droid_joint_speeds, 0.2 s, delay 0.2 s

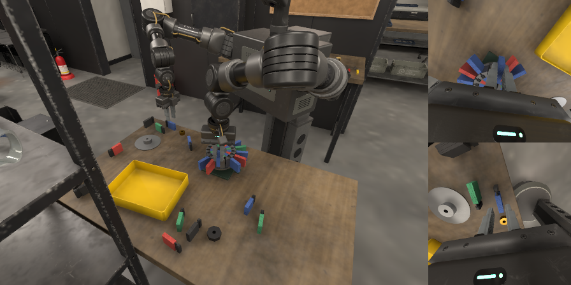R joints 112 40 -123 129 -66 2 65, 417 -279 72, 0 0 -100, -95 -33 0, 25. L joints 116 20 -115 125 -64 11 63, 424 147 117, 0 1 -100, 77 -64 0, 11. Torso joints 716. Base. Camera 768 651 641, -44 -67 -60, -83 55 -1

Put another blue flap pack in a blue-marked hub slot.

[-0.23, 0.01, -0.05, -0.04, 0.07, -0.28, -0.10, 0.77, -0.09, -0.02, -0.04, -0.01, 0.01, -0.11, -0.01, 1.00, 0.001, 0.000, 0.000, 0.00]
